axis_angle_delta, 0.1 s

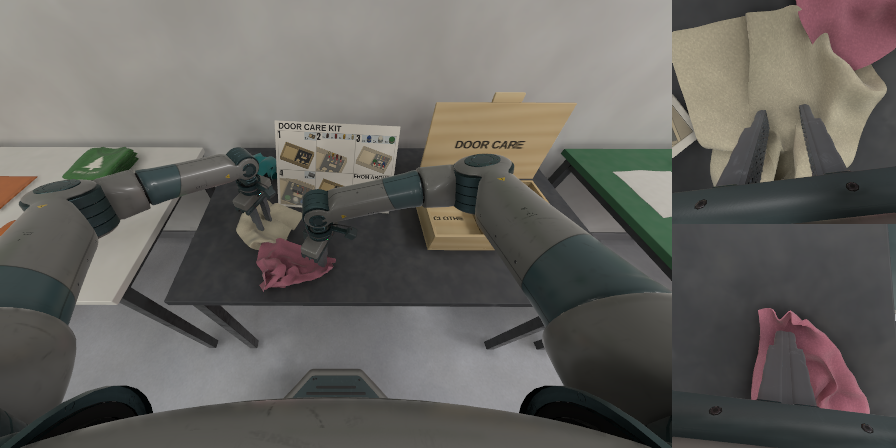R 496 44 13, 2 1 -100, -91 42 -1, 0. L 656 257 14, 1 0 -100, -91 42 0, 36. Base. Head 0 52. Camera 124 1 683, 62 0 -79, 0 -100 0

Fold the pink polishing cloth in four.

right position: -0.4 -0.9 -1.6; rotation: -0.65 0.75 -0.12 1.0
left position: -0.1 0.2 -1.6; rotation: -0.16 0.94 -0.31 0.3; gripper: 3.6
base: 0.0 0.0 0.0
